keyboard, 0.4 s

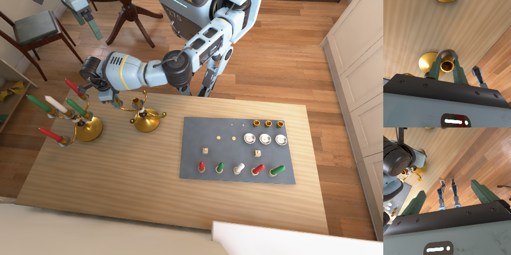R -391 433 613, 0 100 0, -72 0 69, 110. L -369 692 456, 0 100 0, -13 0 99, 28. Base. Camera 837, -2 91 42, 100 3 0

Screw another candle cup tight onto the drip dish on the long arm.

L> d1 i1 e46 x10
